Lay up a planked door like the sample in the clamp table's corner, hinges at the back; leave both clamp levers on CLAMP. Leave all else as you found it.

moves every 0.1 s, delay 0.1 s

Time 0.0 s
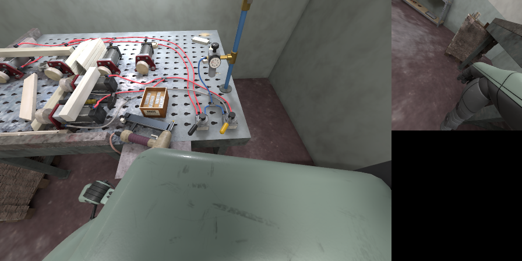C558 R371694266500600500401500514115t519487648i527625649m505626650r484626645e479661237 E417558

hold
R497500498500499500500
R492499494500497500500
R485494488500493500500
R477485482500490500500
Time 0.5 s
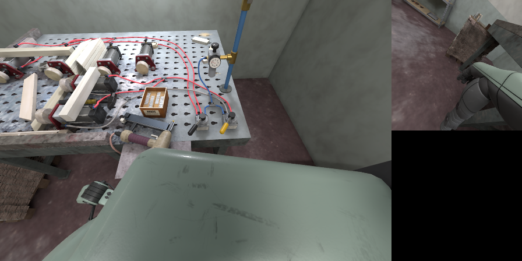C558 R367693263500600500400500508115t519487648i527625649m505626650r484626645e475661238 E417558

R475474478500488500500
R477464476500487500500
R480459475499486500500
R481459474499484500500
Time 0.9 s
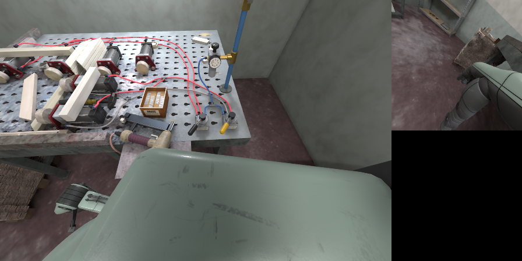C558 R357678253500600500401500489115t519487648i527625649m505626650r484626645e461658241 E417558

R484462474500484500500
R487464475500485500500
R490472480499488500500
R493482487499492500500
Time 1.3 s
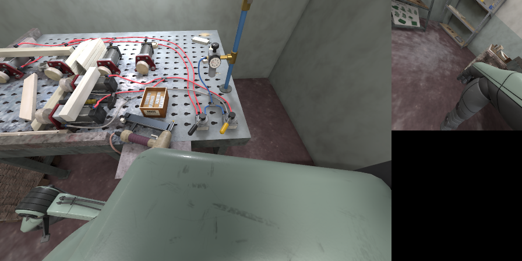C558 R351663242500600501406500467115t519487648i527625649m505626650r484626645e447654242 E417558

R497491493499495500500
hold
R500500500
hold
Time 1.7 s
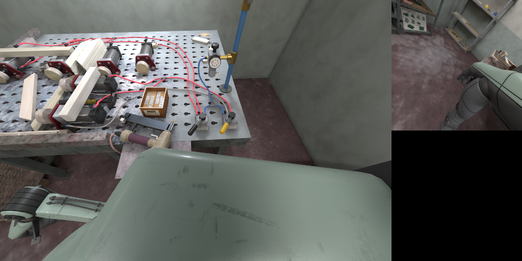C558 R350661240500600500407500463115t519487648i527625649m505626650r484626645e445653242 E417558

hold
R500499500
R500496500e500496500
R500491500e500491500
R500487500e500486500
R500484500e500483500
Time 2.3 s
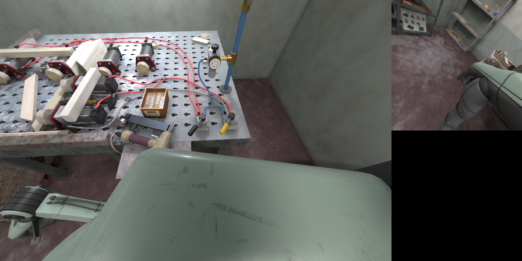C558 R350660240500600500407500463115t519487648i527625649m505626650r484626645e445652243 E417558

R500480500e499480500
R500476500e498479500
R500474500e497478500
R500478500e499479500
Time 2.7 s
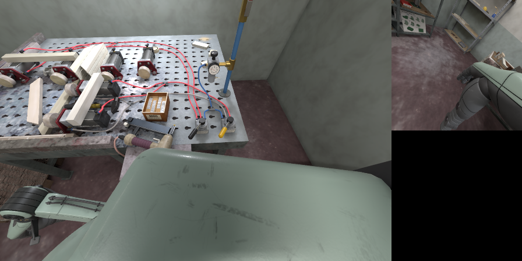C558 R350659240500600500407500463115t519487648i527625649m505626650r484626645e444651243 E417558

R500479500e499479500
R500480500e499480500
R500481500e500480500
R500481500e500480500
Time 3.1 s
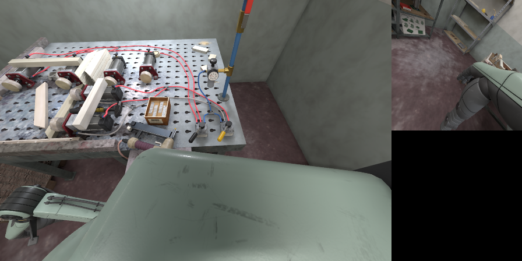C558 R350659240500600500407500463115t519487648i527625649m505626650r484626645e444651243 E417558

R500481500e500480500
R500480500e500480500
R501480500e500480500
R500481500e500480500
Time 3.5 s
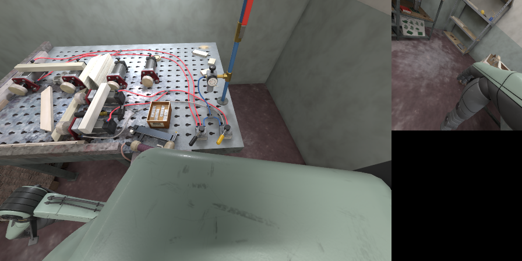C558 R350659240500600500407500463115t519487648i527625649m505626650r484626645e444651243 E417558

R500480500e500480500
R500480500e500480500
R500479500e499480500
R500481500e499480500
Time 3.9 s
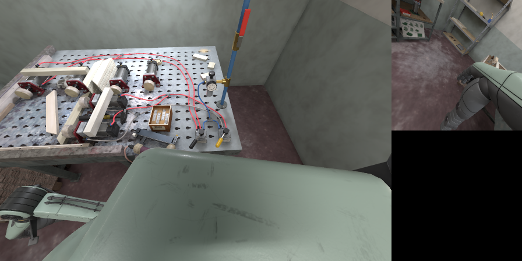C558 R350659240500600500407500463115t519487648i527625649m505626650r484626645e444651243 E417558

R500482500e500480500
R500481500e500480500
R500479500e499480500
R500480500e500480500
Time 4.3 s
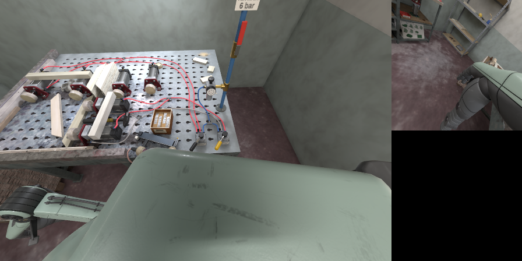C558 R350659240500600500407500463115t519487648i527625649m505626650r484626645e444651243 E417558

R500480500e500480500
R500481500e500480500
R500480500e500480500
R501481500e500480500
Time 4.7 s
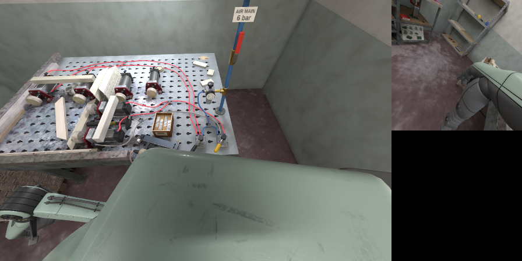C558 R350659240500600500407500463115t519487648i527625649m505626650r484626645e444651243 E417558

R500481500e500480500
R500480500e499480500
R500480500e499480500
R500483500e501481499
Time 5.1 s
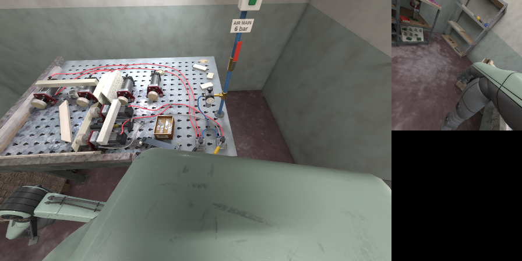C558 R350659240500600500407500463115t519487648i527625649m505626650r484626645e444651243 E417558

R500488500e503482499
R500493500e502488499
R500496500
hold
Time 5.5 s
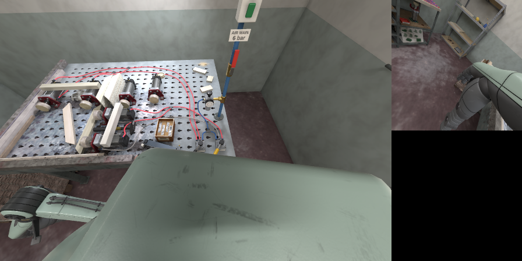C558 R350661240500600500407500463115t519487648i527625649m505626650r484626645e445653243 E417558

hold
hold
hold
E512499
E536496
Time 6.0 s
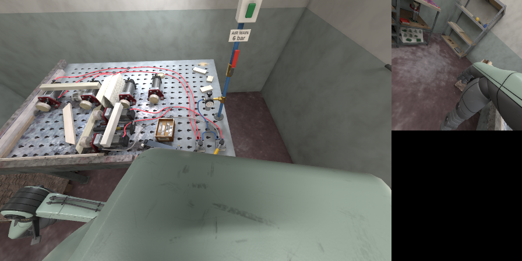C558 R350661241500600500407500463115t519487648i527625649m505626650r484626645e445653243 E418558

E568492
E599488
E624484
E640483
